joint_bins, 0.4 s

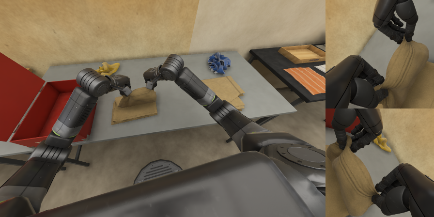R joints 47 24 -40 110 35 -83 16, 509 -66 170, 16 0 -99, 82 56 13, 0, tips 18 40 123, 23 55 127, 3 48 126, -13 47 121, -28 49 109. L joints 45 23 -40 113 32 -86 21, 497 63 170, 15 0 -99, -85 51 -13, 1, tips 16 -34 124, 22 -52 126, 4 -49 126, -13 -48 122, -27 -49 109. Torso joints 316. Base. Head -14 54. Camera 75 -18 596, 54 -14 -83, -25 -97 1

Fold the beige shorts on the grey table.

96 141 120 161 89 151 138 0 128 128 128 128 128 128 128 128 128 128 128 128 128 128 128 96 141 117 160 86 151 138 0 128 128 128 128 128 128 128 128 128 128 128 128 128 128 128 128 128 128 128 128 128
